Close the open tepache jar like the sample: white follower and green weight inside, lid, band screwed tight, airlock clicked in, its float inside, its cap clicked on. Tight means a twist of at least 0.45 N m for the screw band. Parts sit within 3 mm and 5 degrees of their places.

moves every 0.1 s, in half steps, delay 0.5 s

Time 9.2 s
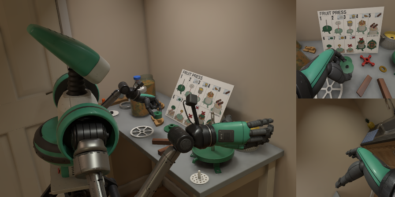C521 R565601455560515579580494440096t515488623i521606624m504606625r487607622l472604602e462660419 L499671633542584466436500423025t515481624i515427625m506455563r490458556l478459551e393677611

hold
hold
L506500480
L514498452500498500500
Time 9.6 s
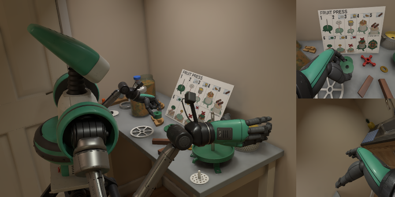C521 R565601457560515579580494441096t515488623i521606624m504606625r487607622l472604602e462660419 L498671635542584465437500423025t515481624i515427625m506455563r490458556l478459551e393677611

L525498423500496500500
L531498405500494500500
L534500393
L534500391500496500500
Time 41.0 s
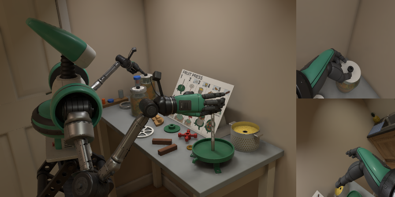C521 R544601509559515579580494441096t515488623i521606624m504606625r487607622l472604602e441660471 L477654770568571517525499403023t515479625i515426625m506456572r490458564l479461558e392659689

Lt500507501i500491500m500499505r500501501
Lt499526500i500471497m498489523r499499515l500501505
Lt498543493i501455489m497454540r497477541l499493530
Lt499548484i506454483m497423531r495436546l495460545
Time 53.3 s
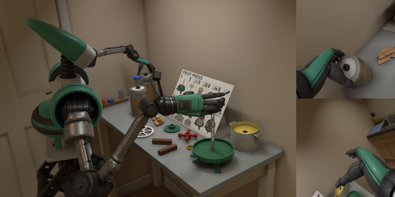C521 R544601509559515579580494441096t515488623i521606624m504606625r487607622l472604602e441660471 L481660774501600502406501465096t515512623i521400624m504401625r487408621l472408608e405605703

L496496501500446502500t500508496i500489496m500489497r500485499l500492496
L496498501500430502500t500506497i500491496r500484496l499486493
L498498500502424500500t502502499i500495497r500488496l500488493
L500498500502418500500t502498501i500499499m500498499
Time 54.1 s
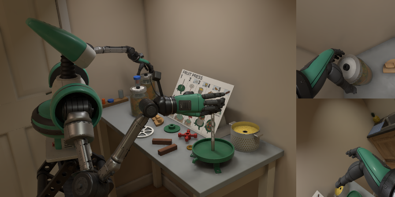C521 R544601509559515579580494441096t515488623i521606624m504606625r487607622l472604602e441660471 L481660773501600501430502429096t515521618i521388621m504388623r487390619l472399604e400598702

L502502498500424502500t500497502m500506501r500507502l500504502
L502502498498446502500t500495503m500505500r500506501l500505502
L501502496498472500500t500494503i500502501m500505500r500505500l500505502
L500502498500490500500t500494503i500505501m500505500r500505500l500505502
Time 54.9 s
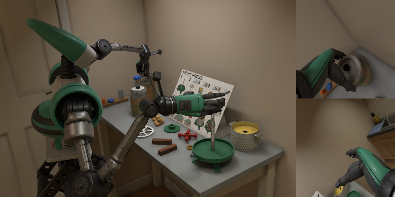C521 R544601509559515579580494441096t515488623i521606624m504606625r487607622l472604602e441660471 L480660774499600502532503405096t515516621i521396625m504397625r487396622l473405607e426593692

L498506502500592500500t499465506i499517503m501507500
L498508502500598500500t500464505i499519503m501509501
L500508502500594500500m501511500r500501500
L500508502500590500500t499467504
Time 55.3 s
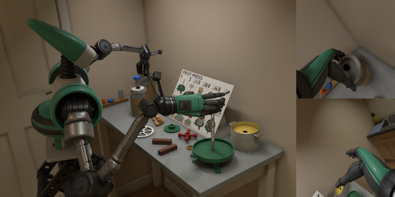C521 R544601509559515579580494441096t515488623i521606624m504606625r487607622l472604602e441660471 L480660773500600502528502404096t516516621i521398625m504401625r487402622l473416611e426593692

L502508502500586500500i500520503
L500508502500582500500
L500508502500578498500
L500510502498574498500
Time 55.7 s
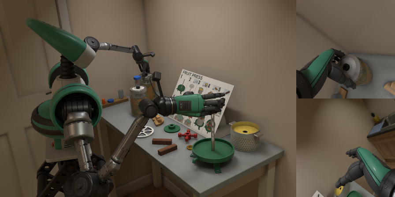C521 R544601509559515579580494441096t515488623i521606624m504606625r487607622l472604602e441660471 L481660773501600502466502406096t516511623i521398625m504400625r487404622l473408608e409590698

L500510502500552498500
L500510500500526500500
hold
hold
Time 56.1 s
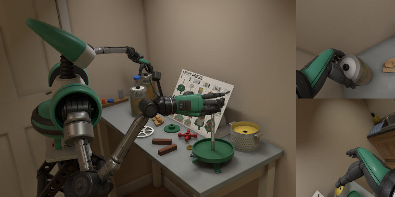C521 R544601509559515579580494441096t515488623i521606624m504606625r487607622l472604602e441660471 L481660773501600502419502441096t514511623i521398625m504400625r487405622l473408608e400599702

L500504502500498500500t501471504i499517503m500511501
L502500502500496500500t500487503i500508502m500505501l500499500
L502500502500494500500t500501500i500499500m500499500
L500500500500494498500i500499500r500499500
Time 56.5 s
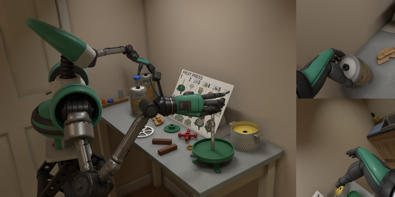C521 R544601509559515579580494441096t515488623i521606624m504606625r487607622l472604602e441660471 L481660773502600501405502468096t514511623i521399625m504400625r487405622l473407608e405605702

L500500500500492498500t500501499i500498500m500498500r500497500l500498499
L500500500500488500500t501500499i500499500m500498500r500496500
L498498500500466502500t501504498i500497499m500496500r500495500l500496498
L498496500500444502500t501509494i499491495m500489496r500488498l500491496
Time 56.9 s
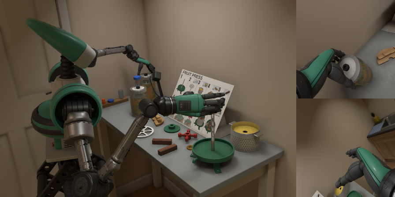C521 R544601509559515579580494441096t515488623i521606624m504606625r487607622l472604602e441660471 L481660773502600501406502467096t514512623i522398625m505400625r487405622l473407608e405605702

L498496498500428500500t501507496i499491495r500485496l500489494
L500498498500422500500t501503498i499494496l500491495
L498500500500416500500t501498501i500495497l500492495
L498500502502410500500t500498502l499494496
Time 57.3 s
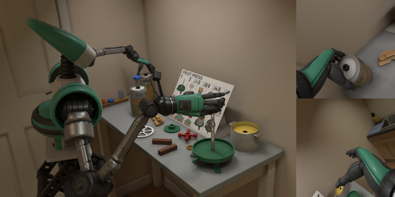C521 R544601509559515579580494441096t515488623i521606624m504606625r487607622l472604602e441660471 L481660773502600501409503459096t514514622i522396625m505397625r487402622l473405607e403604703

L498500502502404500500t500501500i500508503m499504503r500505503l499504503e579460467
L500500502502402500500t500501500r500505503l500507505
L502500500500406500500t500499501m500505503r500505503
L502502498500416500500t500494503i500504500m500506502r500505502l500503502
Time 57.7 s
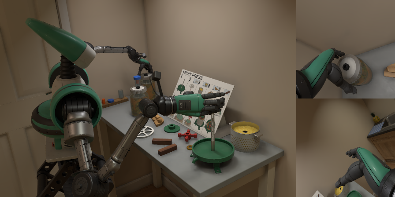C521 R544601509559515579580494441096t515488623i521606624m504606625r487607622l472604602e441660471 L481660773501600501440502420096t515521618i521391623m505387621r487387618l473394601e400596702

L501504496498436502500t500493503m500506501r500505501
L501504496498464502500t500493503i500498499r500505500
L501502496498486500500t500497501m500505500r500505500l500503502
L500500498500494500500t500501499m500506500r500505500l500504502
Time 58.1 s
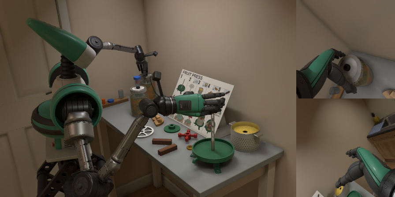C521 R544601509559515579580494441096t515488623i521606624m504606625r487607622l472604602e441660471 L480660774500600503503503400096t515520619i521398625m504390624r487391620l472397603e414589696

L498500500500510500500t500501499m500506500r500506500
L501504504500542500500m500506500r500505500
L499506504500576500500t500495502i500506502m500502501r500505500l501502501
L500510500500598500500t500478505i500514503m500505501e401466533
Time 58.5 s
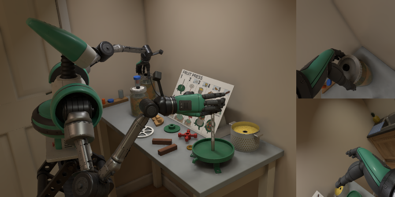C521 R544601509559515579580494441096t515488623i521606624m504606625r487607622l472604602e441660471 L480660773499600502540503408096t515514622i521398625m504396625r487397621l472399604e429596691

L500508498500606500500t499461504i500522503m501508500e397492534
L498508500498598500500t499456503i499523503m501511500e411520531
L498510502498590500500i499525502m501518499l500501501e431542529
L500508502498584498500t499456503i499530500m500520499r500506501l500505502
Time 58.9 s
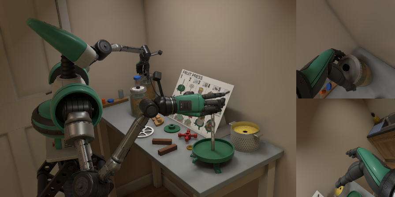C521 R544601509559515579580494441096t515488623i521606624m504606625r487607622l472604602e441660471 L481661774499600503523503403096t516515621i521397625m504402625r487403621l472402606e426594692

L498510502500582498500t499456503
L498510502500580500500i499528500m501519499
L497510503500566498500t500453503i499525501m501518499r501504500
L498510502500546498500
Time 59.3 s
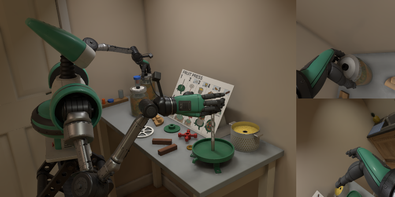C521 R544601509559515579580494441096t515488623i521606624m504606625r487607622l472604602e441660471 L481662773500600502455502411095t517510623i522399625m504401625r487405621l473404607e407591699

L498510502500534498500
L497512503500532498500
L496514501498532498500
L497512503500524498500
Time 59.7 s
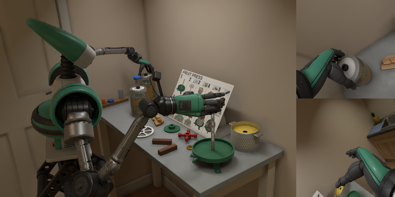C521 R544601509559515579580494441096t515488623i521606624m504606625r487607622l472604602e441660471 L481662773501600501414502449096t515513623i522402625m503402625r487407622l473409608e401601703

L498510502
hold
hold
L498504502500498498500t500470505i498517502m501512500r501503500
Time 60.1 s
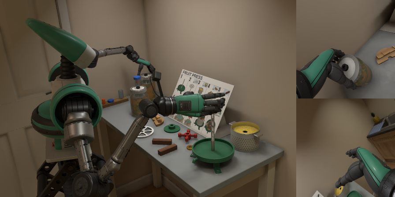C521 R544601509559515579580494441096t515488623i521606624m504606625r487607622l472604602e441660471 L481661773502600501404502472096t515512623i522401625m503402625r487407622l473409609e407606702

L500500502t500493502i500504501m500503500r500501500
L500500502500496498500t500501500i500499500m500499500r500499500l500499500
L500498500500494498500t500501499i500499500m500498500r500498500l500498499
L498496500500492498500t500500499i500498500m500498500r500497500l500498499
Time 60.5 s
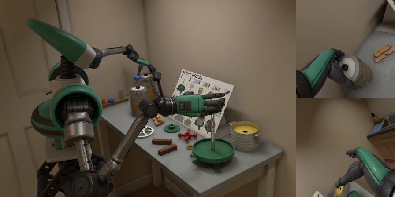C521 R544601509559515579580494441096t515488623i521606624m504606625r487607622l472604602e441660471 L481661773502600501402502479096t515512623i522401625m503402625r487407622l473409609e412606701

L498496500500486498500t500502499i500498500m500498500r500497500l500497499
L497496503500464500500t501504497i499492498m500491499r500491500l499491496
L497496503502440500500t500509494i499487495m500488497r500485497l500490496e457446499
L498496500502424500500t500505497i498489495r500485496l500486493
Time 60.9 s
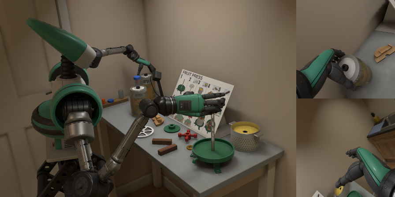C521 R544601509559515579580494441096t515488623i521606624m504606625r487607622l472604602e441660471 L481661773502600501403502478096t515516622i522400625m504401625r487406622l473408608e411606701

L498498498500418500500t502501499i499495497
L498498500500414500500t501498502i500501500
L498500502502410500500t501497502l499494496
L500498502502406502500t500503499i500506503m500504502r500502502l499503502
